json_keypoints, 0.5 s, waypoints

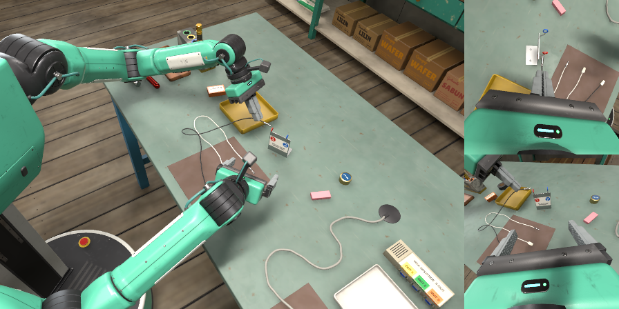R 569 353 134, 6 86 -50, 100 -6 0, 110. L 509 557 123, 52 -17 -84, -31 -95 0, 2. Camera 708 -178 869, -22 59 -78, 92 38 3
{"right": {"points": [562.3, 249.1, 193.8, 504.1, 357.1, 134.0, 633.8, 348.7, 133.8]}, "left": {"points": [446.8, 577.2, 223.2, 505.9, 546.4, 122.8, 512.7, 567.0, 122.8]}}

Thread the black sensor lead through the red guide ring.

{"right": {"points": [562.4, 253.4, 191.5, 504.4, 361.7, 132.0, 634.2, 353.0, 131.9]}, "left": {"points": [447.4, 576.9, 223.6, 505.8, 546.0, 122.7, 512.9, 567.5, 122.8]}}
